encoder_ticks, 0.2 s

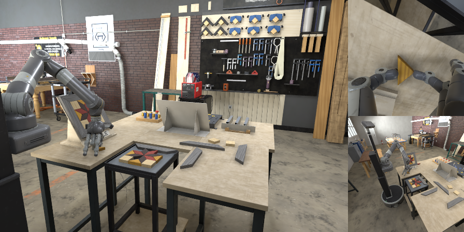R joints -39 56 -64 130 55 58 67, 423 -121 15, -6 -2 -100, -92 -37 7, 33, tips 0 -30 157, 30 113 166, 0 27 159, -30 117 163. Torso joints 800. Base. Camera -595 -1055 543, 90 38 -24, 39 -92 1
1609,2687,1324,3529,2677,2708,2815,33,0,-30,157,30,113,166,0,27,159,-30,117,163,800,0,0,2048

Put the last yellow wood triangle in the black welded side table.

1616,2686,1325,3530,2677,2707,2809,30,0,-28,157,30,111,168,0,25,158,-30,113,166,800,0,0,2048
